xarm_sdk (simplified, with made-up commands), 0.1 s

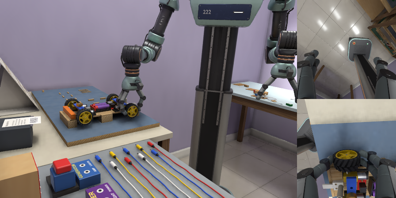R 398 -339 68, 0 0 -100, 77 -64 0, 58, tips 0 -37 145, 12 38 146, -12 38 146. L 257 254 147, 0 0 -100, 0 -100 0, 126, tips 0 75 145, 12 -74 147, -12 -74 147. Base. Camera 1294 -22 379, -93 -25 -27, -27 96 4
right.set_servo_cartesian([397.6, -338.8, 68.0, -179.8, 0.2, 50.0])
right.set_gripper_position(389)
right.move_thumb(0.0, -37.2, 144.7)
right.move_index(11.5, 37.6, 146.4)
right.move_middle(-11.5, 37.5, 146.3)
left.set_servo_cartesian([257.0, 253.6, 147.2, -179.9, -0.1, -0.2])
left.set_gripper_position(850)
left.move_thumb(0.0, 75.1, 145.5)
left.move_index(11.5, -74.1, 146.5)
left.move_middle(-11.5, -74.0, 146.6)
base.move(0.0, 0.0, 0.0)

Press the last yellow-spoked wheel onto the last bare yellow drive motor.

right.set_servo_cartesian([395.7, -341.1, 68.0, -179.9, 0.1, 50.1])
right.set_gripper_position(290)
right.move_thumb(0.0, -5.2, 134.4)
right.move_index(11.5, 9.8, 140.3)
right.move_middle(-11.5, 10.7, 140.3)
left.set_servo_cartesian([257.0, 253.6, 147.3, -179.8, 0.0, -0.2])
base.move(0.0, -0.2, 0.0)
